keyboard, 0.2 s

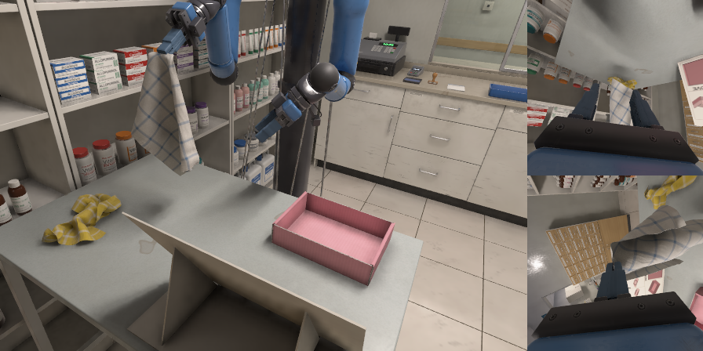R -229 159 857, -42 53 -74, 27 85 46, 2. L 10 372 890, -71 71 -3, 3 0 -100, 56. Base. Camera 1439, 2 50 87, 100 -4 0

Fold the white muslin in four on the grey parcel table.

R> x2 L> a7 f1 s2 k1 q2 j1
